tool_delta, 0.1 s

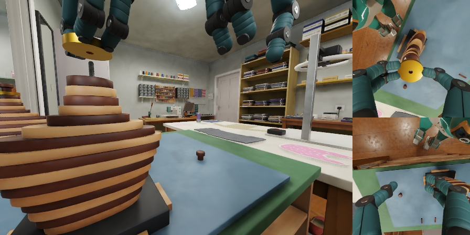R 90 -73 138, -1 100 0, -89 -1 -45, 58, tips 0 -38 145, 12 37 146, -12 37 147. L -107 -66 149, 0 100 -1, -81 0 58, 39, tips 0 28 129, 12 -27 130, -12 -28 131. Base. Head 0 5. Camera 1033, 0 9 100, 100 0 0

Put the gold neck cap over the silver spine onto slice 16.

R500500500500500500501t500501500i500500500m500501500 L499499505501499500485t500494498i500504499m500506499 B500500500 E500501
